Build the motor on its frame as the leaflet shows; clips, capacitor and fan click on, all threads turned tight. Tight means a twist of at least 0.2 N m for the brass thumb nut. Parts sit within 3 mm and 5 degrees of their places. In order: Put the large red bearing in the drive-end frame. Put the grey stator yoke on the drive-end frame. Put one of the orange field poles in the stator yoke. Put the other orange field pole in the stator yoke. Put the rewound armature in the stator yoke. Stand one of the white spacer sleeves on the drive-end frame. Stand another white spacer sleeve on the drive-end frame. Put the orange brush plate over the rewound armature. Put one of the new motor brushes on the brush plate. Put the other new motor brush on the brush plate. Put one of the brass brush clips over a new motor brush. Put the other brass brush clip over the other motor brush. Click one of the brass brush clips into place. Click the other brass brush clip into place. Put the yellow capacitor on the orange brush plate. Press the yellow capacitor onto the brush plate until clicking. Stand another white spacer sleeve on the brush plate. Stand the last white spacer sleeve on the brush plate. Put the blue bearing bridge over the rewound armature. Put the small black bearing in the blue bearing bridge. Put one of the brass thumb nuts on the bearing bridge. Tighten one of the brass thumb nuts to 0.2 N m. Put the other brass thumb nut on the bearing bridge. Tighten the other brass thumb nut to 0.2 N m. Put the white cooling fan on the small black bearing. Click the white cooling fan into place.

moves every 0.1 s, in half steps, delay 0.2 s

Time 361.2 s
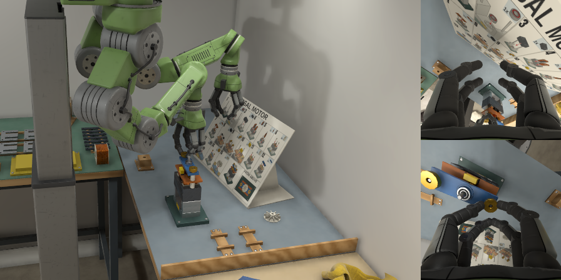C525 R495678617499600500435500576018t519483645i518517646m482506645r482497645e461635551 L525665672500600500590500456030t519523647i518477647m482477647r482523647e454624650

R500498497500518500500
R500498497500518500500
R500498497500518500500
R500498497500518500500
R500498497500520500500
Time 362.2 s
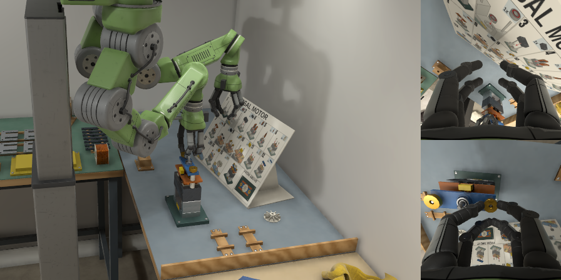C525 R496678616500600500466500594018t519483645i518517646m482506645r482497645e461637551 L525665672500600500590500456030t519523647i518477647m482477647r482523647e454624650

R502498491500552500500
R500498490500556500500
R499498492500544500500e498498496 Le500504500
hold
hold
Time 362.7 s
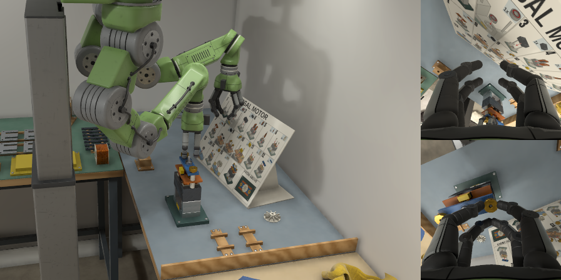C525 R497678614499600500505500600018t519483645i518517646m482506645r482497645e460637550 L525665672500600500590500456030t519523647i518477647m482477647r482523647e454624650

R498498499500500500500
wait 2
Rt500516493i500475489m500477487r500523486
Rt500501500i500499500m500499500r500501500
Rt500499500i500501500m500501500r500499500
Rt500499500i500501500m500501500r500499500
Rt500499499i500501499m500501499r500499499
Rt500498499i500502499m500502499r500498499
Rt500493500i500506500m500510500r500490500
Rm500513501r500485501
Rt500497501i500502500m500512501r500486501
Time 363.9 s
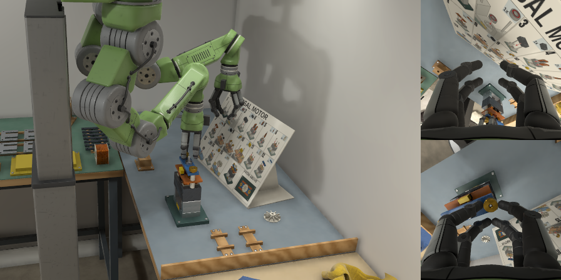C525 R497678614499600500507500600026t519479645i518521646m482509645r482493645e460637550 L525665672500600500590500456030t519523647i518477647m482477647r482523647e454624650

Rt500501501i500499500
Rt500503500
Rt500503500
hold
hold
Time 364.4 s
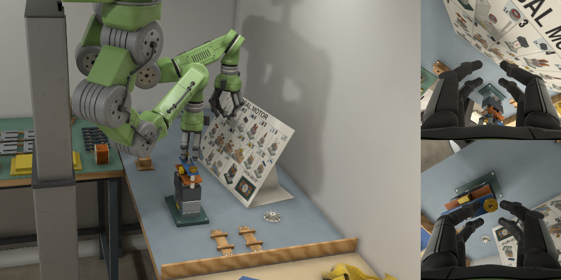C525 R497678614499600500507500600030t519477646i518523646m482523646r482477646e460637550 L525665672500600500590500456030t519523647i518477647m482477647r482523647e454624650

hold
R498498503500468500500
R497498508500438500500
R497498510500424500500
R494500511500422500500
R493500510500422500500
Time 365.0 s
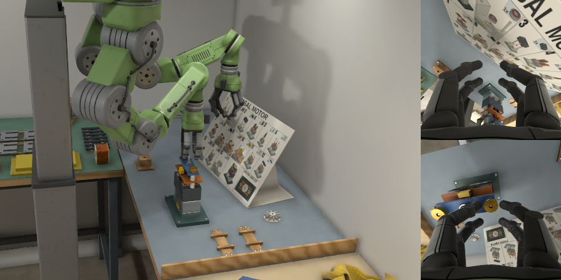C525 R496677615499600500471500596029t519478646i518523646m482523646r482477646e461635551 L525665672500600500590500456030t519523647i518477647m482477647r482523647e454624650

R491498508501422498500
R490498507501422498500
R488500506500422500500
R489498504500422500500
R488498503500428500500
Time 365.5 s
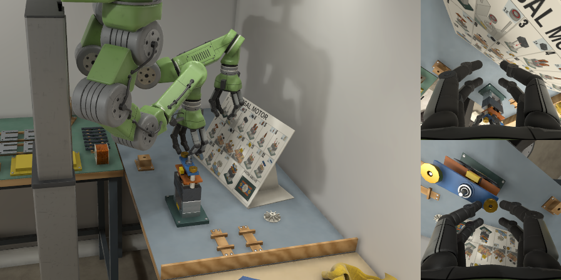C525 R494678618500600499412500547029t519478646i518523646m482523646r482477646e461632551 L525665672500600500590500456030t519523647i518477647m482477647r482523647e454624650

R492500501500454500500
R497500500502482501500
R498500499
hold
hold
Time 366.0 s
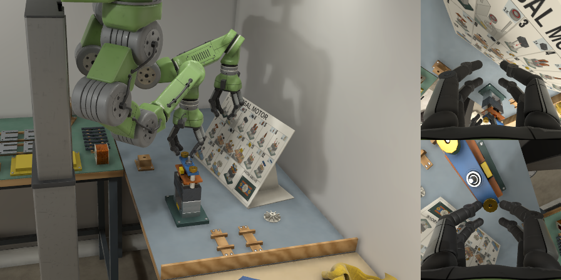C525 R493678619499600500402500521029t519478646i518523646m482523646r482477646e460630551 L525665672500600500590500456030t519523647i518477647m482477647r482523647e454624650

hold
Rt500502500i500498500m500498500r500503500
Rt500504500i500496500m500496500r500505500
Ri500496500m500496500
Rt500504500i500496500m500496500r500505500
Rt500499500i500496500m500495500r500505500
Ri500501500r500505500
Ri500501500m500495500r500505500
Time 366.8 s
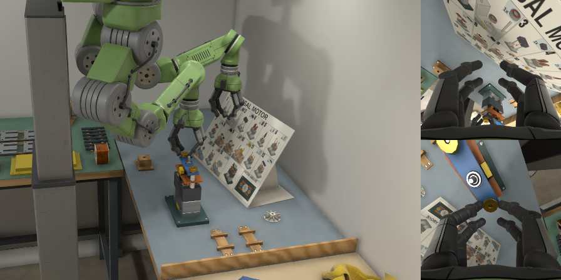C525 R493678619500600500402500521023t519481647i518520647m482518646r482483647e460630551 L525665672500600500590500456030t519523647i518477647m482477647r482523647e454624650

Rm500495500r500505500
Rm500495500r500505500
Rm500495500r500505500
Rm500495500r500505500
Rm500495500r500505500
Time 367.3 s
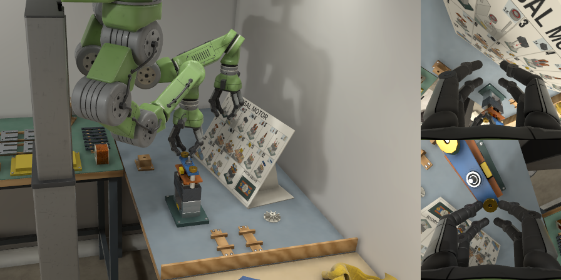C525 R493678619500600500402500521025t519479646i518520647m482511646r482490647e460630551 L525665672500600500590500456030t519523647i518477647m482477647r482523647e454624650

Rm500495500
Rt500512496i500482494m500484492r500516492
Rt500502500i500498500m500497499r500502499
Rt500504499i500494498m500492496r500509496
Rt500516493i500476489m500475486r500525485
Rt500528486i500461477m500461472r500539471
R500498497500504500500t500531483i500457472m500457466r500543465
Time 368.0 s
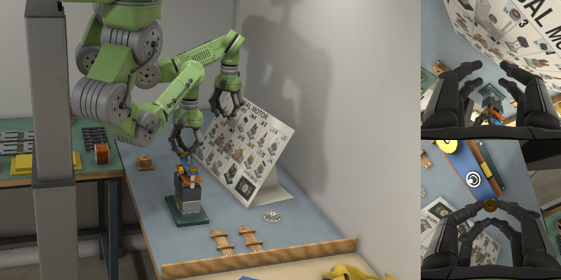C525 R493678619500600500402500521022t519481646i518518646m482506646r482495647e460630551 L525665672500600500590500456030t519523647i518477647m482477647r482523647e454624650

R502498497500522500500i500458473
R505498496500544500500
R506498495498554499500
R505498494498556499500
R505496494500556500500
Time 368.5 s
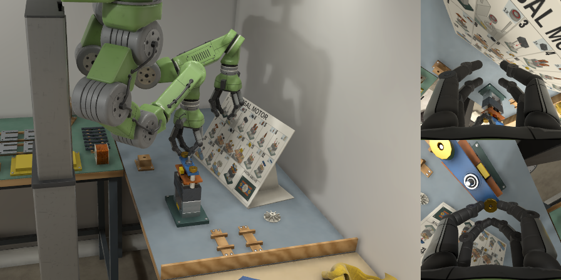C525 R494678618499600500409500541018t519483645i518517646m482505646r482496646e461632551 L525665672500600500590500456030t519523647i518477647m482477647r482523647e454624650

R505498494500556500500
R504498491500556500500
R504496491500554500500
R502498491500554500500
R502498491498556499500
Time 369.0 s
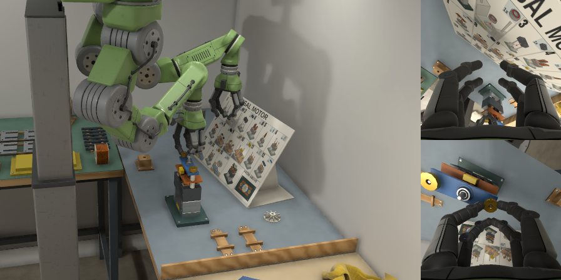C525 R496678617499600500441500581018t519483645i518517646m482505646r482496646e461635551 L525665672500600500590500456030t519523647i518477647m482477647r482523647e454624650

R502498491498556499500
R500498490500556500500
R500496490500556500500
R500498490500550500500
R498498493500532500500
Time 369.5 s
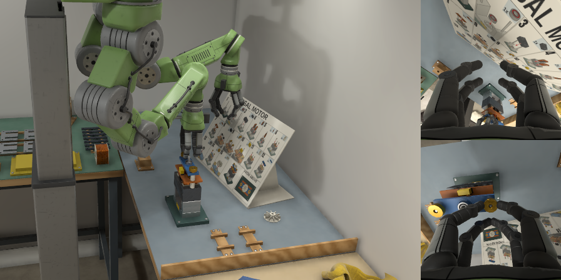C525 R497678615500600500488500599018t519483645i518517646m482505646r482496646e460638550 L525665672500600500590500456030t519523647i518477647m482477647r482523647e454624650

hold
hold
hold
hold
hold
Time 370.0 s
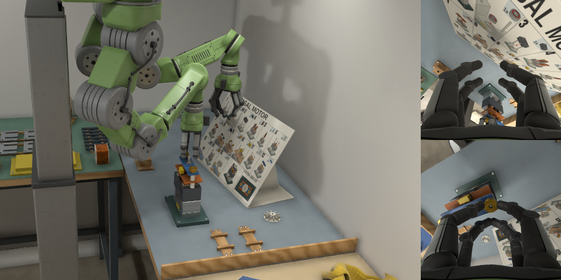C525 R497678614500600500507500600018t519483645i518517646m482505646r482496646e460639550 L525665672500600500590500456030t519523647i518477647m482477647r482523647e454624650

R497496498
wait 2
Rt500523489i500466481m500466477r500534476
Rt500508497i500487496m500487494r500513494
Rt500499500i500500501m500501500r500499500
Rt500499500i500501500
Rt500499499i500501499m500501499r500499499
Rt500498500i500501499m500501500r500499500
Rt500494500i500505499m500506500r500494500
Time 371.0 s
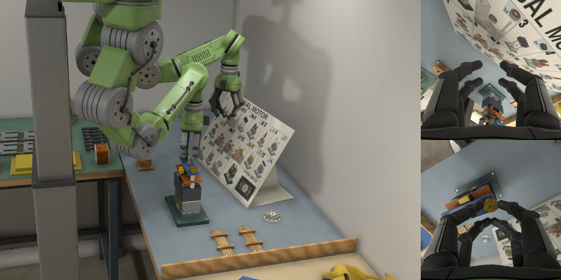C525 R496677614500600500507500600024t519480646i518520647m482507646r482493647e460638550 L525665672500600500590500456030t519523647i518477647m482477647r482523647e454624650

Rt500493501i500506500m500513500r500488500
Rt500496501m500514500r500486500
Rt500500501i500501501r500489500
Rt500502500i500498500
Rt500503500i500497500
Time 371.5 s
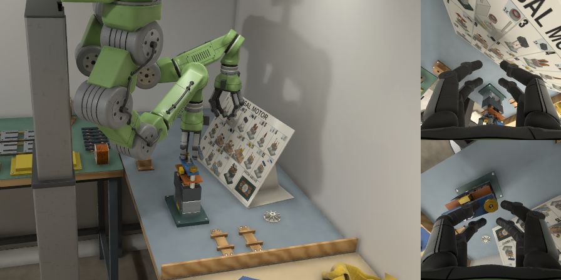C525 R496677614499600500507500600035t519475647i518526647m482522646r482479647e460638550 L525665672500600500590500456030t519523647i518477647m482477647r482523647e454624650

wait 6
R498500499
hold
hold
hold
R499500504500468500500
R498500509500436500500
R496498512500424500500
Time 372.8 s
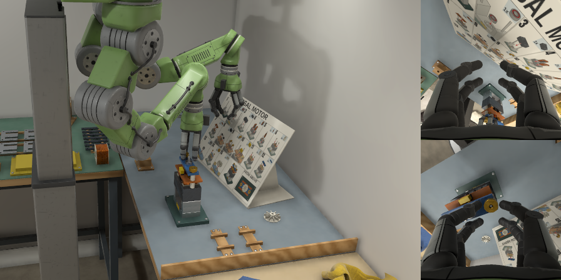C525 R496678614499600500505500600030t519477646i518523646m482523646r482477647e460638550 L525665672500600500590500456030t519523647i518477647m482477647r482523647e454624650

R494498511500422500500
R491498508500422500500
R490500507500422500500
R491500506500422500500
R491500506502422501500
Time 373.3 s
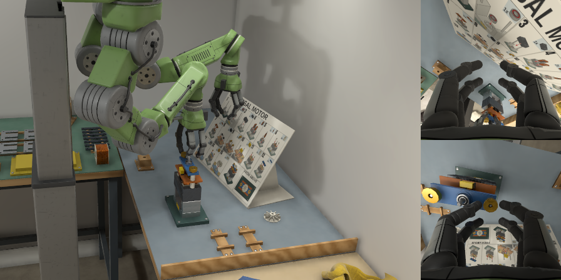C525 R495678617499600499439500579030t519477646i518523646m482523646r482477647e461635552 L525665672500600500590500456030t519523647i518477647m482477647r482523647e454624650

R489498504502422501500
R488498503501428498500
R492498501501454498500
R496500499
hold
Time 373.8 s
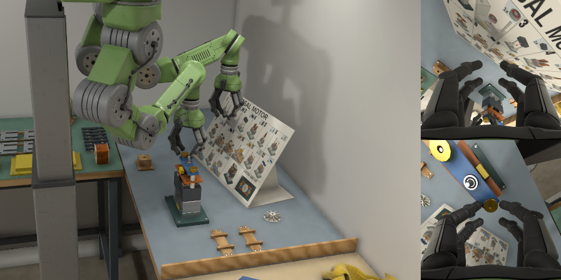C525 R493678618500600499403500524030t519477646i518523646m482523646r482477647e461632551 L525665672500600500590500456030t519523647i518477647m482477647r482523647e454624650

hold
hold
R498498499500500500500t500502500i500498500m500497500r500503500
Rt500504500i500496500m500495500r500505500
Rt500504500i500496500
Rt500504500i500496500m500495500r500505500
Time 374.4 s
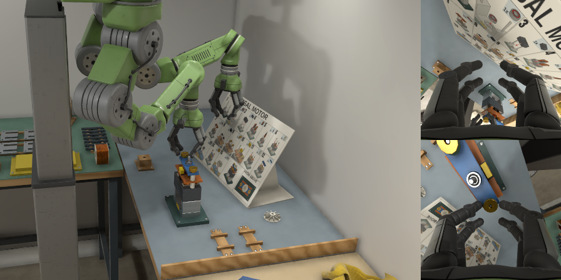C525 R493677618500600500402500521026t519479646i518521646m482521647r482479647e461632551 L525665672500600500590500456030t519523647i518477647m482477647r482523647e454624650

Rt500499500i500496500m500495500r500505500
R497500500t500499500i500501500m500495500r500505500
Ri500501500m500495500r500505500
Rm500495500r500505500
Rm500495500r500505500
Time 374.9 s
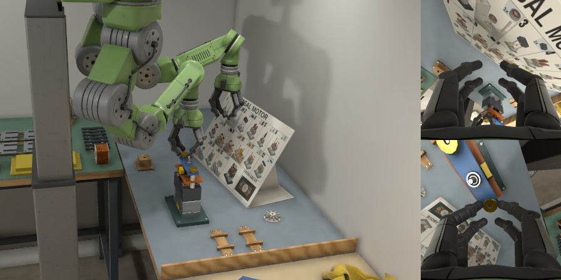C525 R493678619500600500402500521025t519479647i518520647m482513647r482487647e461632551 L525665672500600500590500456030t519523647i518477647m482477647r482523647e454624650

Rm500495500r500505500
Rm500495500r500505500
Rm500495500r500505500
Rt500513496i500482494m500484492r500516492
Rt500525489i500466483m500469479r500531479
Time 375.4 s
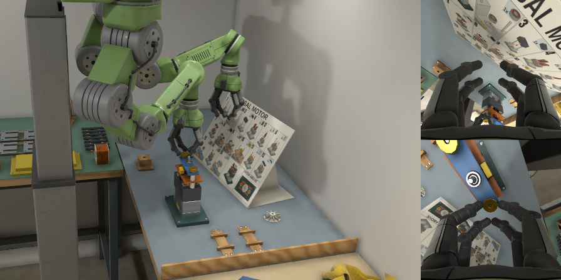C525 R493678619500600500402500521025t519479647i518520647m482507647r482493647e461632551 L525665672500600500590500456030t519523647i518477647m482477647r482523647e454624650

Rt500533482i500456472m500460467r500540467
Ri500458472
R500498500500504500500t499532482i500457472m500460468r500540468
R503498500500522500500
R506498499500544500500
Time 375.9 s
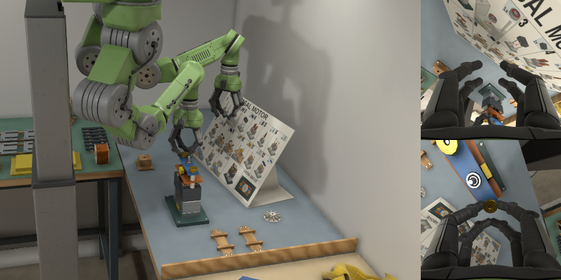C525 R493678618500600499402500522018t519483646i518517646m482504645r482495645e461632551 L525664672500600500590500456030t519523647i518477647m482477647r482523647e454624650

R506496499500554500500
R507496498500556500500
R507498498500556500500
R508496496501558498500
R506496495500558497500
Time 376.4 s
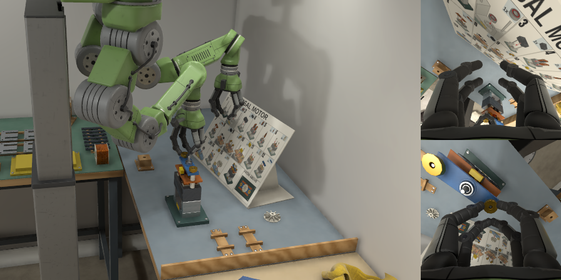C525 R495678617499600500425499566018t518483646i518517646m482504645r482495645e461635552 L525664672500600500590500456030t519523647i518477647m482477647r482523647e454624650

R506496495498558499500
R506498495500556500500
R505496494500556500500
R504496491501558498500
R504498491501558498500
